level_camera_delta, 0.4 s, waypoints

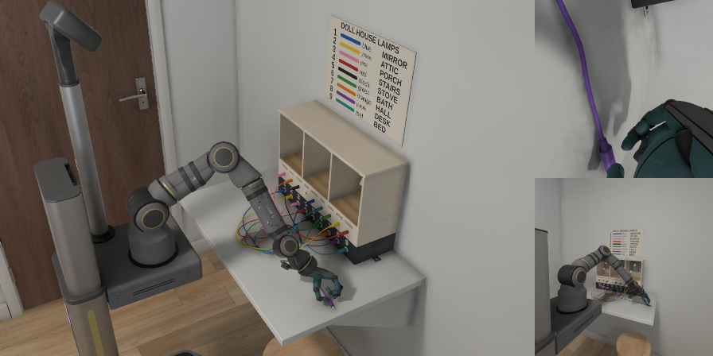R 188 1174 1163, 20 81 -55, 94 0 34, 9, tips 15 24 90, 14 55 92, 6 36 62. Base. Camera 1189, 0 54 84, 100 0 0

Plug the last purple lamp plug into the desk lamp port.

R500516501500500500499t500500500i501500500m500501499
